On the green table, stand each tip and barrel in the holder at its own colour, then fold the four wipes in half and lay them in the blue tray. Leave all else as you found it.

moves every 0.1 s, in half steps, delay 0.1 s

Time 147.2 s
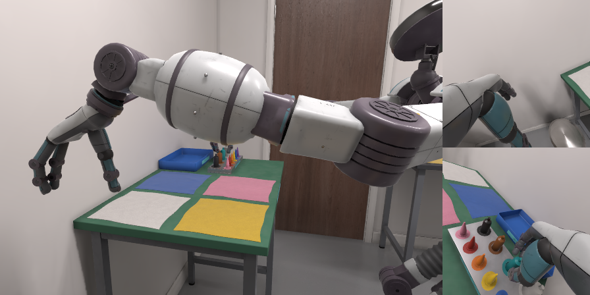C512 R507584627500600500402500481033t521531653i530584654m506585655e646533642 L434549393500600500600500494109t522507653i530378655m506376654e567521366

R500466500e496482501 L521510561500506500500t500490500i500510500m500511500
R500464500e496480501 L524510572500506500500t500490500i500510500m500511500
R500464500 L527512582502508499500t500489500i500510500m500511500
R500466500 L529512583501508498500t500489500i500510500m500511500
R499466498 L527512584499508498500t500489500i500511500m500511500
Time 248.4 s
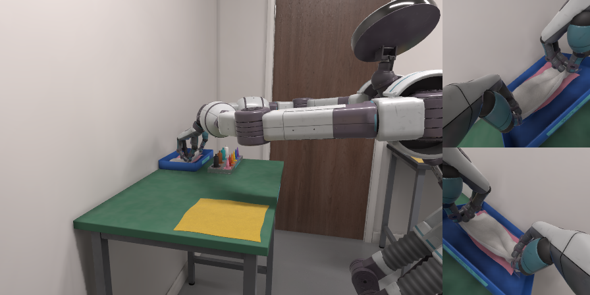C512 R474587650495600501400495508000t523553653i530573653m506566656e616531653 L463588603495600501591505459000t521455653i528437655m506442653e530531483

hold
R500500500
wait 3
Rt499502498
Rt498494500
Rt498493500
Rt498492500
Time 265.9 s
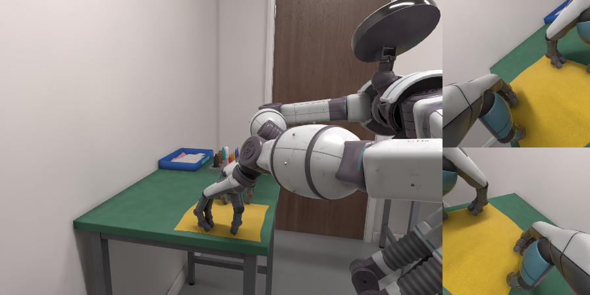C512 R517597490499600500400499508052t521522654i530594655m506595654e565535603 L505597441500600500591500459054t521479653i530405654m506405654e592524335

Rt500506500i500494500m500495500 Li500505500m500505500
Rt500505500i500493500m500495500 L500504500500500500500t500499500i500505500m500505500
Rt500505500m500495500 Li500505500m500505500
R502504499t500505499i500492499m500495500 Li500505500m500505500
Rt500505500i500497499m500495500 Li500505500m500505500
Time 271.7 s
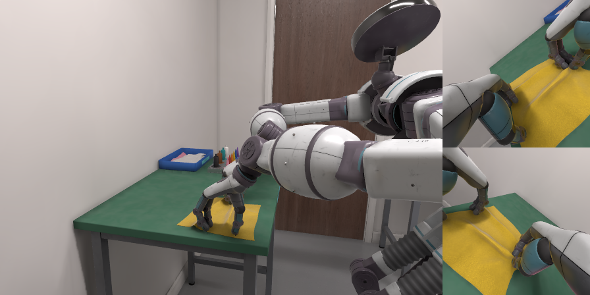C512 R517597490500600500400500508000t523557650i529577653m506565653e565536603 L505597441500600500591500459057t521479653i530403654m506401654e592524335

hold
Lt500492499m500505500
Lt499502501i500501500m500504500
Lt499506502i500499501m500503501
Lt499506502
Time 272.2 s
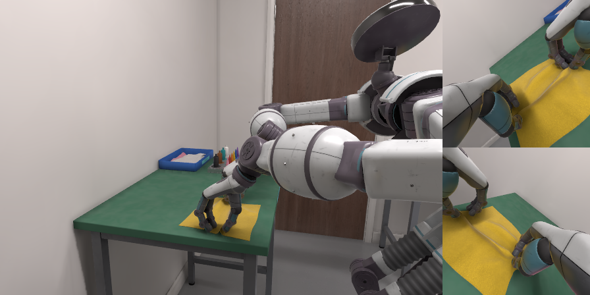C512 R517597490500600500400500508000t523557650i529577653m506564653e565536603 L505597442500600500591500459024t522457650i530415653m506411653e592524335

Lt499505502i500498501
Lt500504501
Lt500503501
Lt500503501
Lt500503501
Lt500504501i500499500
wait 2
L502502499t500506501i500498501m500498501
L504502499t500516502i500490501m500491501
Lt500526501i500483500m500483500
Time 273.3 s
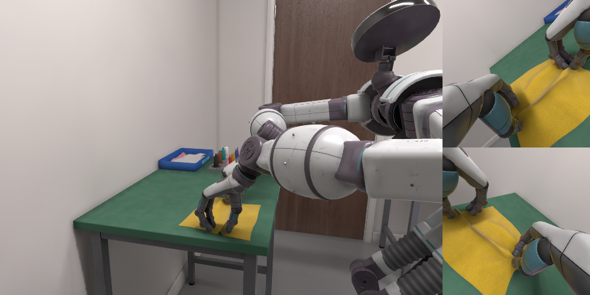C512 R517597490500600500400500508000t523557650i529577653m506564653e565536603 L505597442500600500591500459034t522464653i530411655m506411654e592524335

L504504499t500527500i500482500m500482500
L503504497t500525499m500484499
L503504497t500520499m500489500
L504504499t500515499m499492500
L504502499
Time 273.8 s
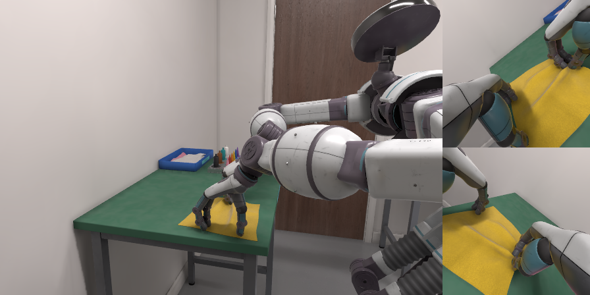C512 R517597490500600500400500508000t523557650i529577653m506564652e565536603 L506597441500600500591500459086t521497653i530391655m506390654e592524335

L504502499t500501500m500497500
Lt500488501i500504500m500503500
L501502498t500479501i500509500m500507500
L503502497t501472500i500514500m500510500
L504502499t501480499m500509500
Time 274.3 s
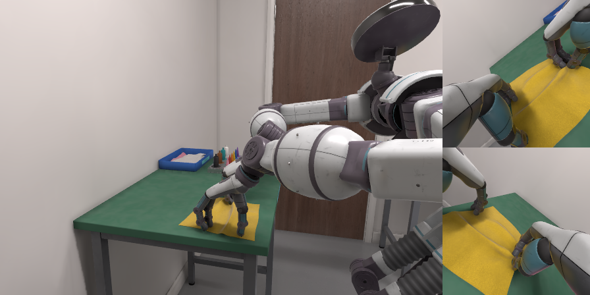C512 R517597490500600500400500508000t523557650i529577653m506563652e565536603 L507597441500600500591500459075t521489653i530397655m506391654e593524334

L502504499t501488499i500507499m500508500
Lt500495499i500505499m500508500
Lt500499500m500507500
Lt500501500
Li500502500m500504500
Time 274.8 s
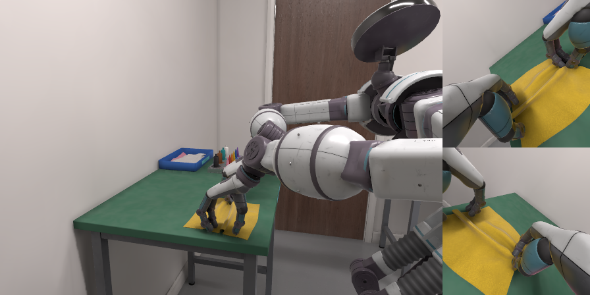C512 R517597490500600500400500508000t523557650i529577653m506563652e565536603 L508597441500600500591500459049t522475653i530407654m506404654e594524334

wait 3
L500498500t500496500i500504500m500502500
L499494502t500488498i500509499m500505499
Rt501514494 L499492502t501479496i500514497m500508498
L497490505t501483497i500511498m500508499
L496492507t499510502i500493501m500498501
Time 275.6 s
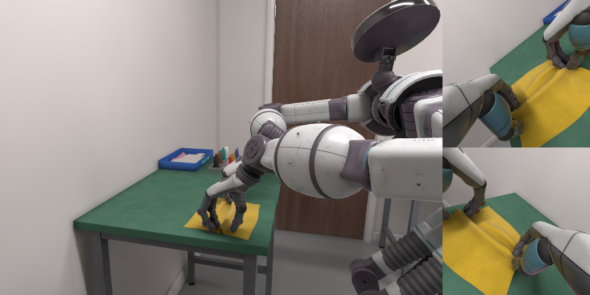C512 R517597490500600500400500508000t523557650i529577653m506563652e565536603 L507596441500600500591500459030t522464651i530416653m506411653e593524334

L495496512499500498500i500489503m500495502
L495498512t499516503
L498500509
hold
L500500500
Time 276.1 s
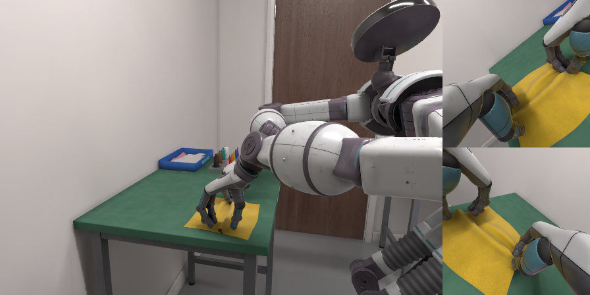C512 R517597490500600500400500508000t523557650i529577653m506563652e565536603 L506595444501600500591499459044t521474653i530410655m506409654e591524335

R500500500 L500500500
L499500504
L498502507
L494502510
L495500512
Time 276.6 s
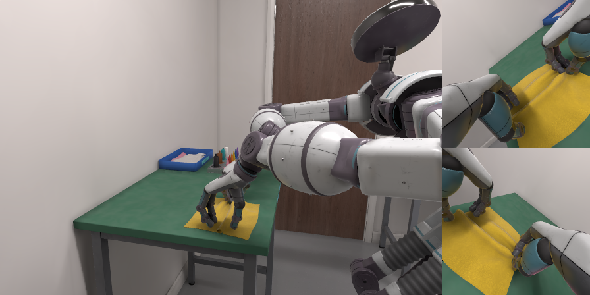C512 R517597490500600500400500508000t523557650i529577653m506563652e565536603 L506595445501600500591499459045t521475653i530410655m506409654e590524336

L495500512
L495502512501500502500
L496506509
L499508504
L501508502
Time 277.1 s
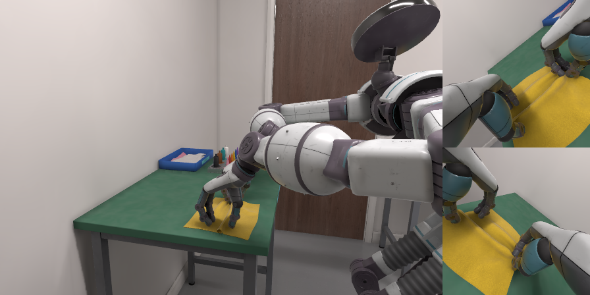C512 R517597490500600500400500508000t523557650i529577653m506563652e565536603 L505596448500600500591500459045t521475653i530410655m506409654e587525337

L500506500
L500506500
L500506500
hold
Rm500497499
hold
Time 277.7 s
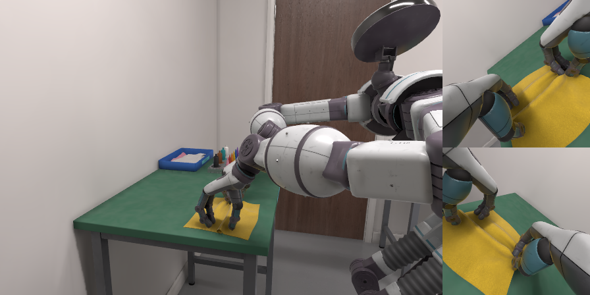C512 R517597490500600500400500508000t523557650i529577653m506562652e565536603 L505597448500600500591500459045t521475653i530410655m506409654e587526337

hold
Rt501514494 Lt500496500i500504500m500503500
Lt500494500i500506500m500505500
hold
Lt500495500i500507499m500505500
Lt500495500i500507499m500505500
Li500506500m500505500
Lt500495500i500505500m500505500
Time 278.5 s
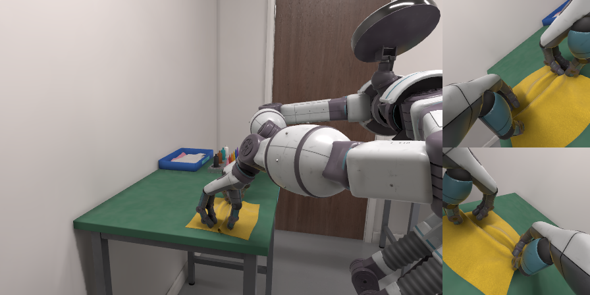C512 R517597490500600500400500508000t523557650i529577653m506562652e565536603 L505597448500600500591500459033t521470654i530417654m506416654e587526338

Lt500494500i500505500m500505500
Lt500493500i500506500m500505500
Lt500492499i500505500m500505500
Lt500490499i500505500m500505500
Lt500491499i500506500m500505500
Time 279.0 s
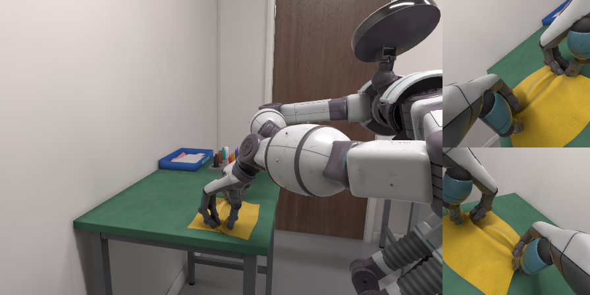C512 R517597490500600500400500508000t523558650i529577653m506562652e565536603 L505597448500600500591500459022t521467654i530425655m506423655e587526338

Lt500492499i500506500m500506500
Lt500493499i500507499m500506499
Lt500494499i500508499m500506499
Lt500495500i500502499m500505500
Lt501495500m500504501
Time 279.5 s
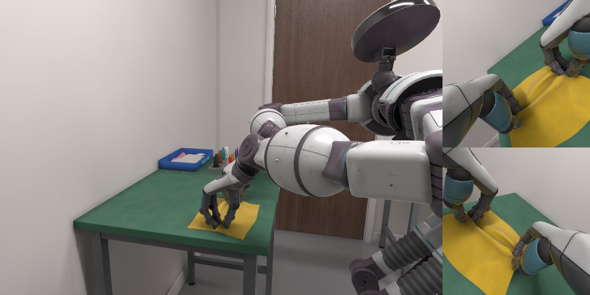C512 R517597490500600500400500508000t523557650i529577653m506561652e565536603 L505597448500600500591500459005t521457653i530433655m506431654e587526338

Lt500494500m500504500
Lt500493499m500506499
Lt501493498i500503499m500502499
Lt502484495i500509497m501504498
Lt503476491i499515495m501506496
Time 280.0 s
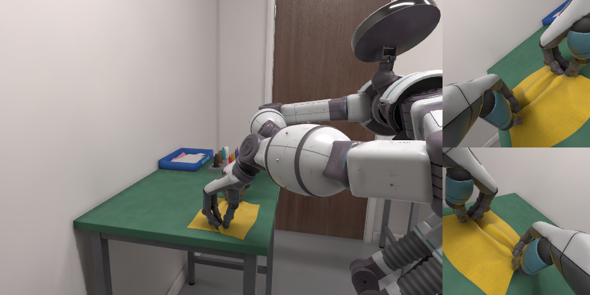C512 R517597490500600500400500508000t523558650i529577653m506561652e565536603 L505597448500600500591500459000t521455654i530432654m506437655e587526338

Lt503474490i499515494m501507496
hold
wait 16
R498498501 L498502501
R498494501 L498500501
R500492500t501514494 L498496501
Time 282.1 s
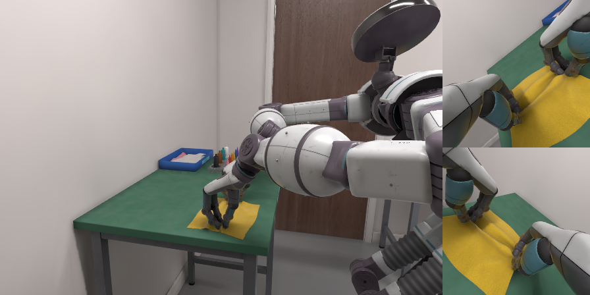C512 R517596490500600500400500508000t523558650i529577653m506561652e565535603 L505597448500600500591500459000t521453654i529435654m506438654e587526338

R500490500 L499492498
R500488500 L500490500
R500488500 L500490500
R499488498 L500490500
R499488498 L500490500
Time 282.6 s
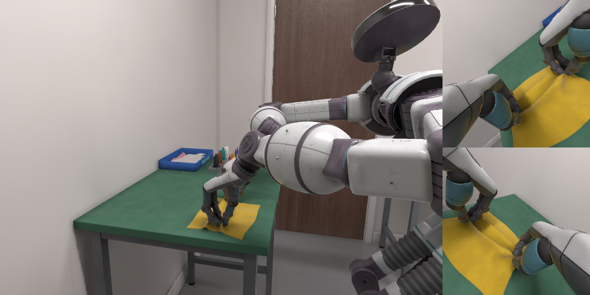C512 R517593490500600500400500508000t523558650i530578653m506561652e565534603 L505595448500600500591500459000t521453654i529435654m506438654e587525337

R500488500 L500488500
R500486500 L500486500
R500482500 L500484500
R500480500 L500484500
R500480500e498482501 L500484500
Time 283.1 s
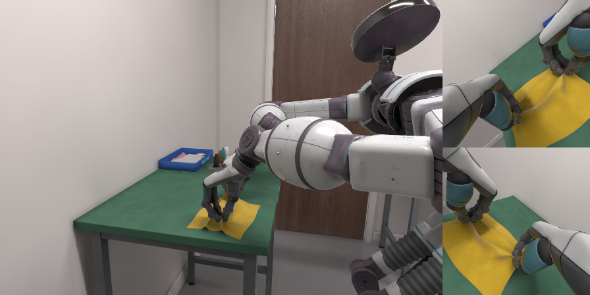C512 R517589490500600500400500508000t523559650i530578653m506561652e564533603 L505591448500600500591500459000t521453654i529435654m506438654e587525337

R500480500 L500484500
R500480500 L500482500
R500480500 L500482500
R498482501 L500484500
R500484500 L500488500
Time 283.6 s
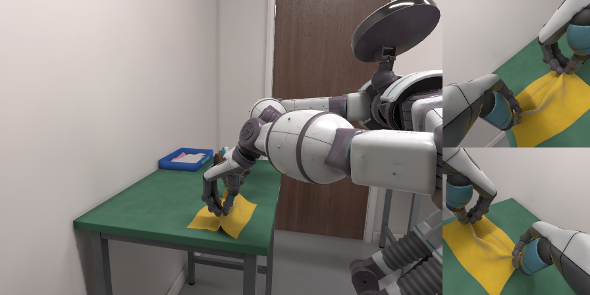C512 R517584490500600500400500508000t523559650i530578653m506561652e564529603 L505586448500600500591500459000t521453654i529435654m506438654e588524337

R500488500 L498490501
R500492500 L500492500
R500496500 L500496500
R500498500
hold
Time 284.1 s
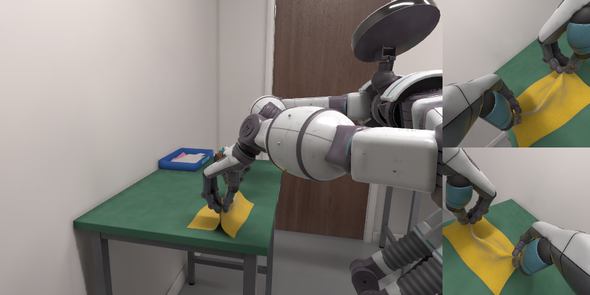C512 R517581490500600500400500508000t523559650i530578653m506561652e564528603 L505584448500600500591500459000t521453654i529435654m506438654e588523337

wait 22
R502504499 L502502499
R504508499 L504506499
R508512498 L508510498
R510514497 L510512497
R512516497 L510514497
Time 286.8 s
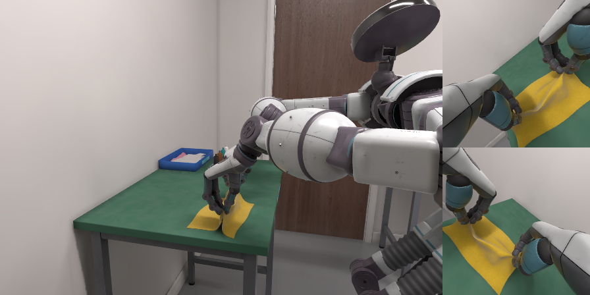C512 R518583490500600500400500508000t523559650i530578653m506561652e564529603 L506586448500600500591500459000t521453654i529435654m506438653e588523337

R512518497e499502498 L510514497
R510518497 L512514497
R508516498 L510512497
R508512498 L508510498
R506510498 L506508498
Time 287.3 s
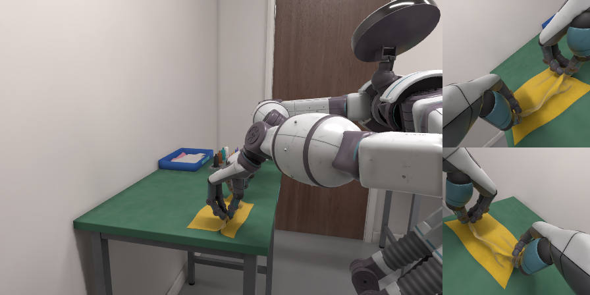C512 R521588489500600500400500508000t523559650i530578653m506561652e564531602 L509589447500600500591500459000t521453654i529435654m506438653e590524336

R504506499502498499500
hold
R500500500500500500500
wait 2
R500498500t501512495 L500498500t503476491i500513495m500506497
R501496502t500499499i500497499m500509501 L500496500t502489495i501502498m499495500
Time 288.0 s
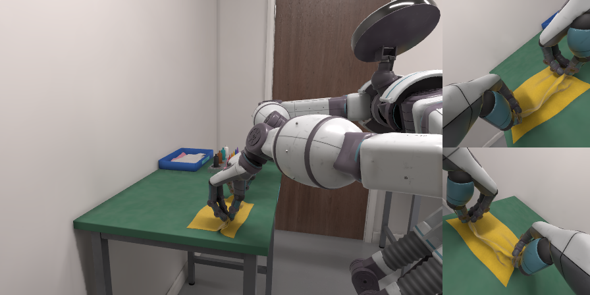C512 R522589489500600500400500507000t523559650i530578653m506561652e564531602 L509590447500600500591500459000t521453654i529435654m506438653e591524335

R501494502t499477503i500509501m500523503 L500496500t501511500i501484501m499479502
R498492501t499468503i500516501m500529503 L500496500t500526500i500477501m500474501
R496488501498500499500t499469503i500517502m500520502 L500496500t500530501i500472501m500473501
R496482501t499480501m500514500 L500494500t500518500i500483500m500485500
R494478502 L498490501m500492500
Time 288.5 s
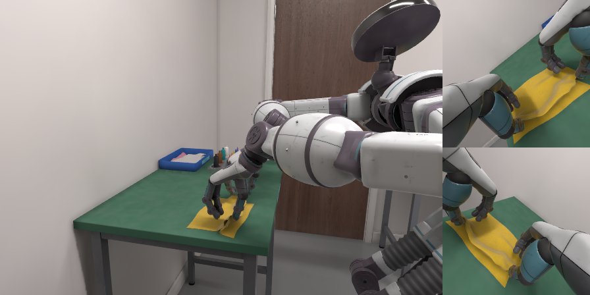C512 R521587489500600500400500507039t522531653i530592654m506588655e564531603 L509589447500600500591500459040t521473654i530413655m506413655e591524335

R492478502 L496484501
R488480503 L494480502
R481480505e498480501 L494476502
R472488505 L488476503
R467498507 L483478505
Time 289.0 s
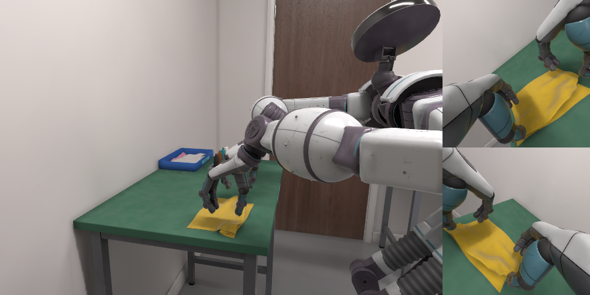C512 R518581490501600499400501507053t521521653i530595655m506595654e564527603 L508584447500600500591500459054t522479653i530405654m506405655e590523336

R463504508 L473486507e480494510
R461506509 L465496509
R461506509 L459504511
R462506506 L459508511
R462506506 L459506511
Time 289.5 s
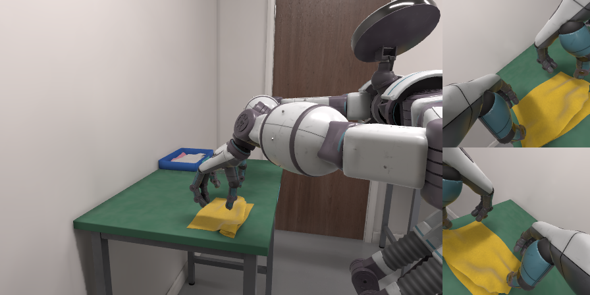C512 R509582492501600500400501507053t521521653i530595655m506595654e564527603 L501582449500600500591500459054t522479653i530405654m506405655e584523339

R463506508e500500500 L459506511
R465506508e500498500 L459506511
R465504508e496496495 L461506509
R471504506 L467506509
R476504504 L473504507
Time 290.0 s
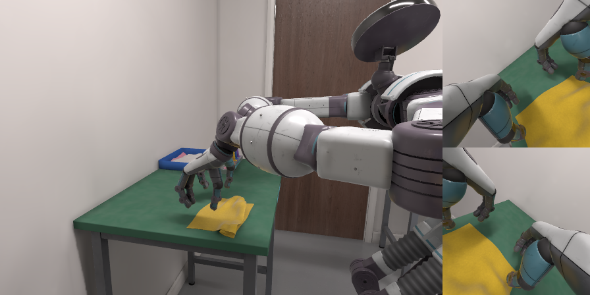C512 R500583494501600500400501507053t521521653i530595655m506595654e564527602 L491583452500600500591500459054t522479653i530405654m506405655e576525344

R482502503 L479502506
R488502503 L486502504
R494500502
L498500501
hold
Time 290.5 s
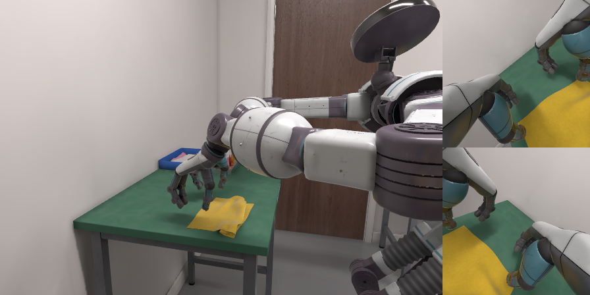C512 R494584495501600499400501507053t521521653i530595655m506595654e563528602 L485584453500600500591500459054t522479653i530405654m506405655e573526346

hold
R504504501 L502504499
R509510502 L504510499
R513516501 L506518500
R517520502501502502500 L509524502e502500499
R519524503 L511528501500502500500e502498499
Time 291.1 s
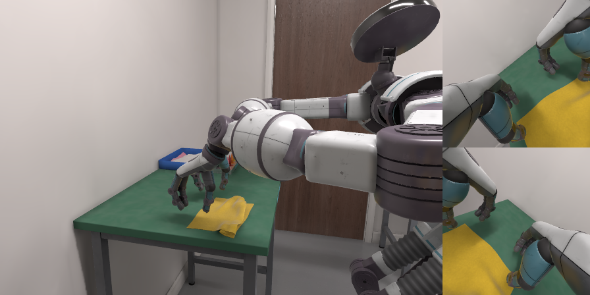C512 R495585495501600499400501507053t521521653i530595655m506595654e564529603 L485586453500600500591500459054t522479653i530405654m506405655e573527346

R521524502 L511528501
R521526502 L508528500
R519524501 L506524500
R513522503 L504520501
R508518500e503504503 L502516501
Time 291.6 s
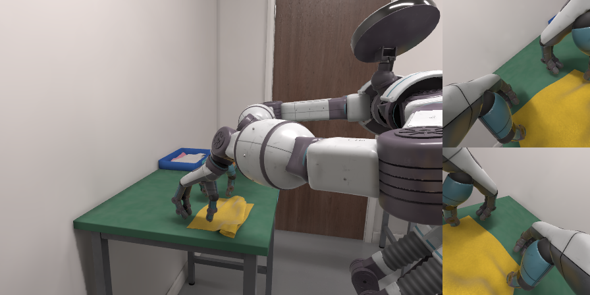C512 R501592496500600500400500508053t521521653i530595655m506595654e565533604 L488594454500600500591500458054t522479653i530405654m506405655e574528345

R504514499 L500512500
R502512499 L500510500
R500512500 L500510500
R500510500 L500508500
hold
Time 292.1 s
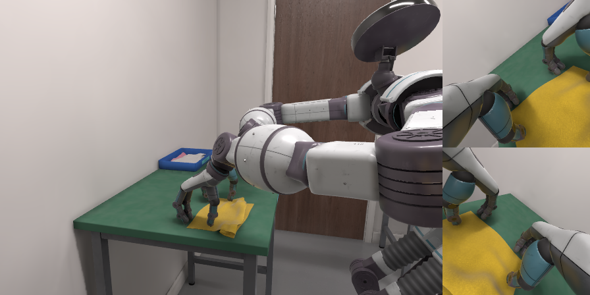C512 R502596496500600500400500508053t521521653i530595655m506595654e566535604 L488597454500600500591500458054t522480653i530405654m506405655e574528346

Lt500499500
hold
hold
R498504501503500503500 L498504501501498504500
R496504501504498505500 L496504499502498506500
R494504502504498505500 L494506500502500506500
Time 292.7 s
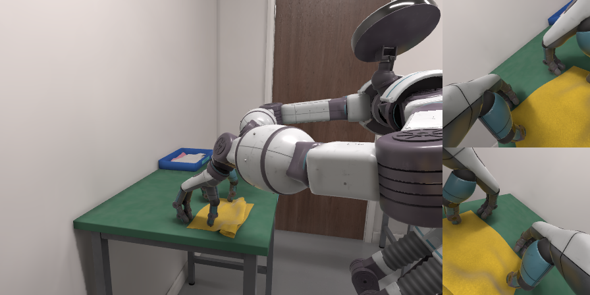C512 R502597496499600500400498508053t521521653i530595655m506595654e566535604 L488597454499600500591501459055t521480653i530405654m506405655e574529346

R490506503 L490506501502500506500
R484506502t499501499 L486508502t499497500
R478506504 L482508501t499495500
R474506505t499504499 L478508502t499492500
R474506505e498496499 L476508502t499491500
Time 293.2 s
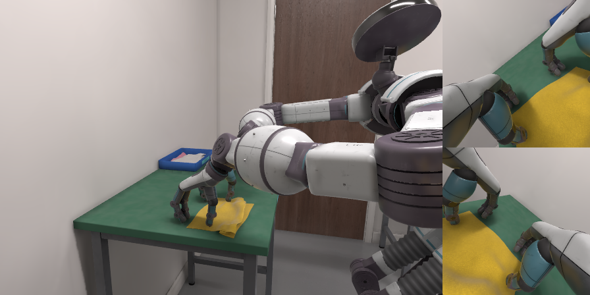C512 R499597496497600502400497507057t521518653i530595655m506595654e565535604 L486597454497600501591503459060t522485654i530405654m506405655e573529346

R474506505t499505500e497494497 L476508502t499489500
R474506505t500506500 L476508502t499488499
R472506505t500507500 L474508503t499488499
R472506505t500507500 L476508502t499488499
R472506504 L476508502t499490499
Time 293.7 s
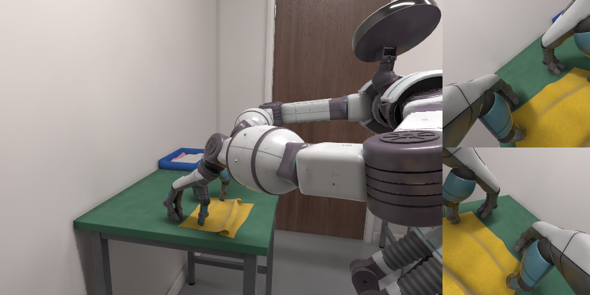C512 R494597497497600502400497507056t521518653i530595655m506595654e565534603 L481597455497600501591503459055t521481654i530405654m506405655e570530348

R472506504t500507500 L476508502
R474506503 L478508502
R474506505t501506500 L478508502
R474506505e497496497 L476508502
R472506504 L476508502t500494499
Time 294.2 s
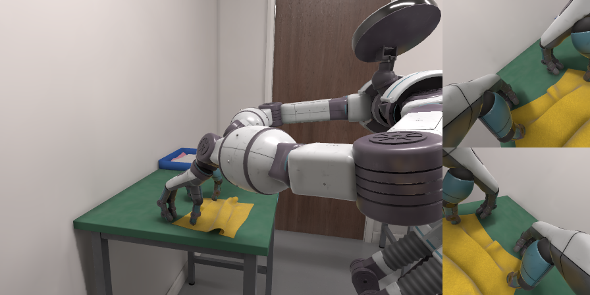C512 R488596498497600502400497507053t521521653i530595655m506595654e564535601 L475597456497600501591503459052t521477653i530405654m506405655e568530350

R472506504 L476508502t500495499
R472506505 L476508502
R472506505 L476508502
R474506505 L476508502t500495499
R474506505 L476508502
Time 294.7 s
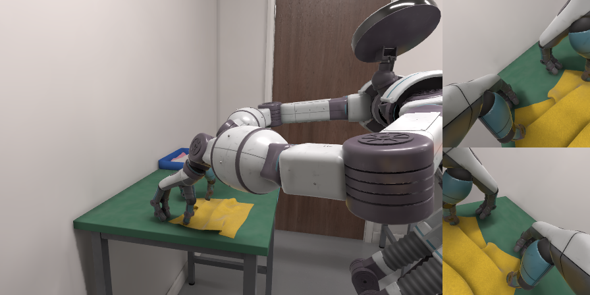C512 R482596499497600502400497507053t521522654i530595655m506595654e563534600 L470597456497600501591503459052t521478653i530405654m506405655e565531353

R474506505t500504499 L476508502t499496499
R474506503e496494493 L476508502
R472506504 L476508502t499495500
R472506504 L476508502
R474506505t500503500 L476508502
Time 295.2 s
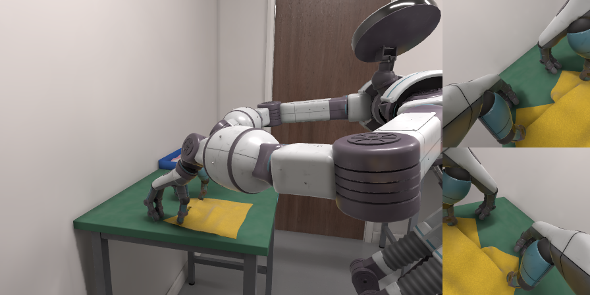C512 R476597500497600502400497507052t522522653i530595655m506595654e562533598 L465597457497600501591503459055t522480653i530405654m506405655e562532356

R476506504t500503500 L478508504
R478506504t500502500 L480508501e493496506
R482506503 L484508500
R486506504 L488508501t499493500
R490506503
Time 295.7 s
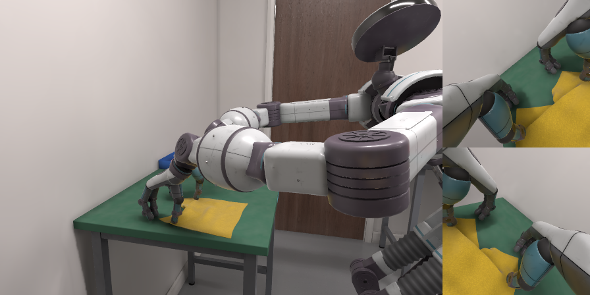C512 R472596500497600502400497507054t521521653i530595655m506595654e561533596 L461597458497600501591503459054t521479653i530405654m506405655e560531358

hold
Lt500493499
hold
L496508499
R496502501 L496504499
R497496503t500504500 L498498499
R499486502498502501500 L498488501
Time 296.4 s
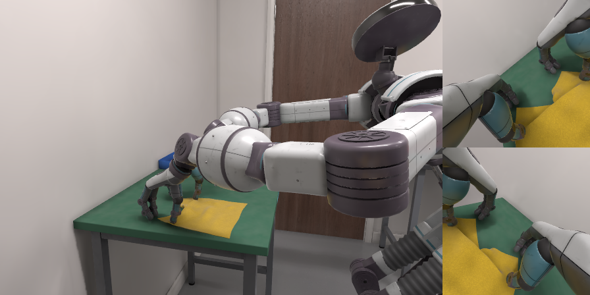C512 R471596501497600502400497507053t522522653i530595655m506595654e561533596 L461597458497600501591503459051t521476653i530405654m506405655e559531358

R500478500t499500500 L502480499500500500500t500499500
R506474498t500498500 L508476498499500498500t500504500
R514476496t500497500 L515476494t500505501
R525484493498500499500e503486510 L526484489499500498500t500505501
R537494492 L536496486499500496500
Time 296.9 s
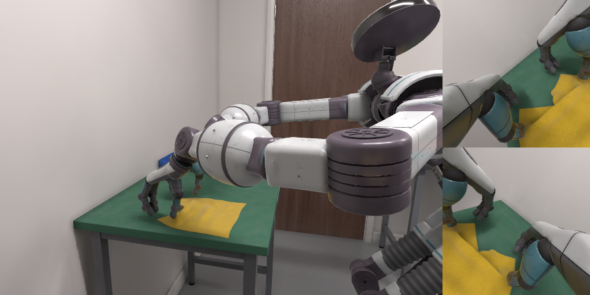C512 R472592501497600501400497508051t521523653i530595655m506595654e561532597 L461593457497600501591503459050t521475653i530405654m506405655e560530357

R543498490499500498500 L541500485
R547500489 L543500484499500496500
R546500487501500498500 L545500483
R547502489501500496500e504498507 L545502482499500496500
R546502487e505498509 L543502482
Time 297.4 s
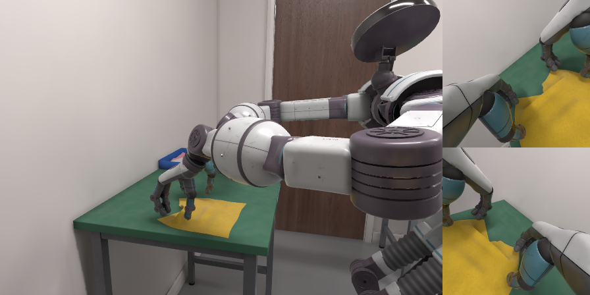C512 R484590498498600500400498508053t521522653i530595655m506595654e563531600 L473591453499600500591501459054t521479654i530405654m506405655e567528350

R545502490e505500509 L539502485501500496500
R537508490e501502502 L530512490
R527514493499500498500 L517518493
R515522496 L505524496
R504522499 L499520498
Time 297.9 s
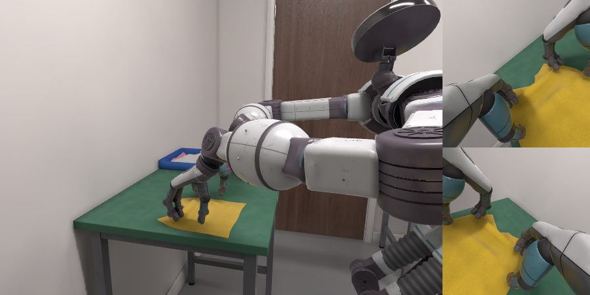C512 R494592495499600500400499508053t521521653i530595655m506595654e564532602 L482593449501600500591499459054t521479654i530405654m506405655e574528346

R498518501 L500516500
R498512501 L500510500
R500508500 L500506500
R500506500 L500506500
R500506500 L500510500
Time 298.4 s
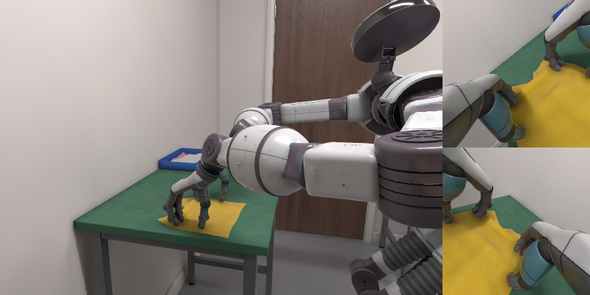C512 R495596495499600500400499508053t521521653i530595655m506595654e564534602 L482597449501600500591499459053t521479654i530405654m506405654e574529346

R500508500 L500512500
R500510500 L500514500
L500516500t501500499
R498512501
hold
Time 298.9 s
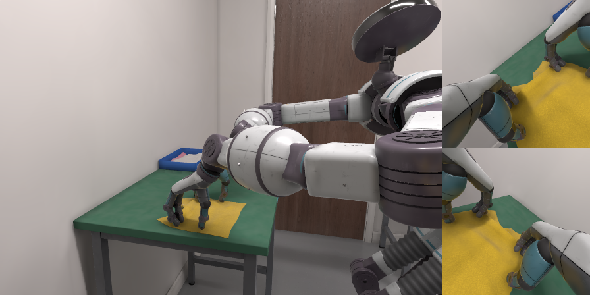C512 R495597495499600499400499508053t521522653i530595655m506595654e564535602 L482597449501600500591499459054t521479654i530406654m506405654e573529346

Rt500499500 Lt501499500
Ri500499500 Li500499501
hold
L500516500498500494500m501499501
Ri501499500m500500501 Lt501499500i500498500
Rt500499501 L500518500496500493500
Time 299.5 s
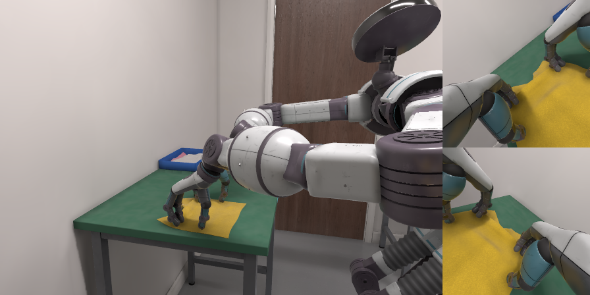C512 R495597495499600499400499508053t521521653i530595655m506595654e564535602 L482597449500600500591500459053t521479653i530406655m506406654e574529346

hold
R500512500 Lm500499501
L500520500498500494500
Ri499500500m499500500
Li499498501m500498502
Rt500502500i499498500m500498500 Lt500499500i500500501m500500501
Rt500505500i500495500m500495500 Lt500495500i500504500m500504500
Ri500495500 Li500506500m500505500
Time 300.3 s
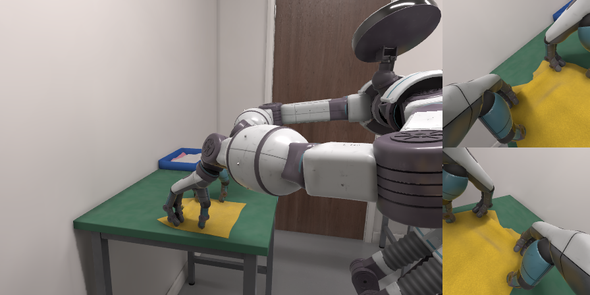C512 R495597495499600500400499508052t521522654i530594655m505595655e564535601 L482597449501600499591498459053t522479653i530406655m506406654e573529346

Rt500506500i500495500m500499500
Rt500501500i500495500 Lt499497500i500505500m500505500
Ri500495500 Lt499497500i500506500m500499500
Rt500501499i500494500 L503520497
Ri500494500 Lt500497500i500503500
